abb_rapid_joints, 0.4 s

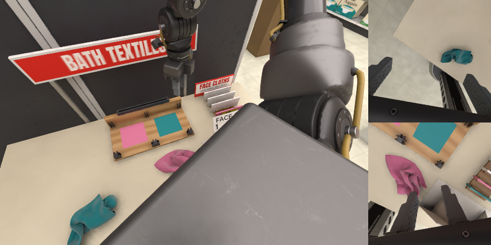R joints 135 48 -129 132 -68 19 -34, 403 -330 354, 0 0 -100, 37 -93 0, 36. L joints 150 35 -141 93 -81 45 130, 496 394 526, 0 0 -100, 0 -100 0, 110. Torso joints 865. Base. Head -45 55. Camera 101 -51 730, 41 -41 -82, -71 -71 0
T_ROB_R: MoveAbsJ [134.6,47.7,-129.1,132.0,-68.3,18.9,-33.8], vmax, fine, tool0;
T_ROB_R: g_MoveTo 36.0;
T_ROB_L: MoveAbsJ [149.6,35.0,-141.0,92.7,-80.6,44.6,129.7], vmax, fine, tool0;
T_ROB_L: g_MoveTo 110.0;
Set_torso [864.7];
Set_base [0.0,0.0,0.0];
Set_head [-45.0,55.0];

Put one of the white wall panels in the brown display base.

T_ROB_R: MoveAbsJ [131.7,56.3,-134.3,129.1,-70.4,11.7,-14.4], vmax, fine, tool0;
T_ROB_L: MoveAbsJ [149.5,35.1,-141.0,92.9,-80.5,44.4,129.9], vmax, fine, tool0;
Set_torso [865.8];
Set_head [-44.9,55.0];
